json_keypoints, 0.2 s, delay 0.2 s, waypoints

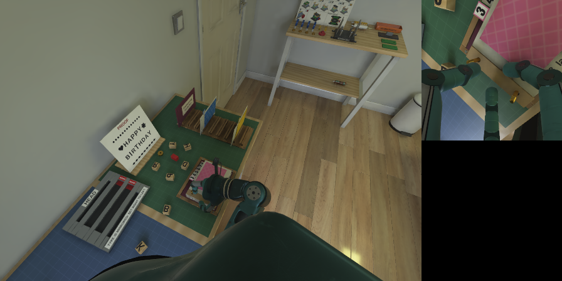R 277 -259 59, 46 14 -88, -85 -20 -48, 34, tips 0 -25 152, 22 13 152, -22 13 152. Base. Head -52 52. Camera 77 -59 737, 39 -49 -78, -78 -62 0
{"arm": {"points": [221.7, -275.3, 164.4, 300.5, -253.4, 72.4, 254.1, -264.4, 46.2], "thumb": [0.0, -25.4, 152.2], "index": [22.2, 12.8, 152.0], "middle": [-22.1, 12.8, 152.4]}, "base": [0.0, 0.0, 0.000], "head": [-0.899, 0.902]}

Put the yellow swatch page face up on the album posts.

{"arm": {"points": [215.3, -279.5, 195.4, 290.7, -258.4, 101.5, 251.0, -267.8, 79.1], "thumb": [0.0, -21.2, 151.2], "index": [18.1, 9.8, 151.0], "middle": [-16.9, 9.7, 150.5]}, "base": [0.1, 0.0, 0.001], "head": [-0.890, 0.899]}
